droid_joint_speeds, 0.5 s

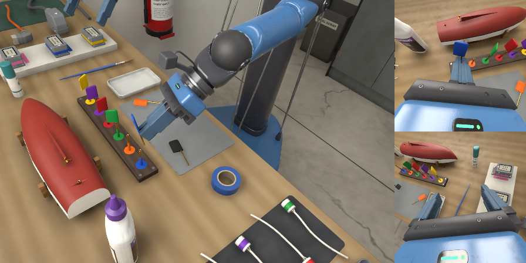R joints 5 0 107 22 -62 152, 590 -182 159, 72 28 -64, 36 -93 0, 94. L joints 6 15 78 23 -48 137, 691 214 100, 73 -21 -65, -41 -90 -17, 2. Torso joints 761. Camera 925 551 523, -53 -46 -71, -72 69 8

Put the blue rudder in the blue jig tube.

[0.00, 0.00, 0.00, 0.00, 0.00, 0.00, 0.00, 0.01, -0.07, -0.11, 0.28, 0.50, 0.19, 1.00, 0.000]
